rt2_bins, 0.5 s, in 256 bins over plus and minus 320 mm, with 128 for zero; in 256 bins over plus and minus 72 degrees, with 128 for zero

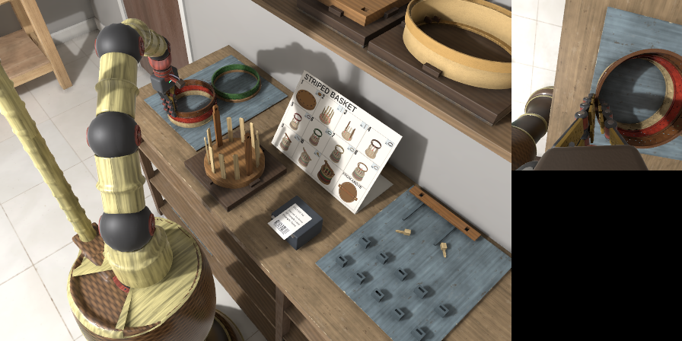R 499 477 85, 1 0 -100, 99 16 0, 6. Base. Camera -149 -652 1223, 44 47 -77, 70 -71 -3

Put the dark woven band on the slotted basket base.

0 127 125 153 128 128 128 254 128 128 128
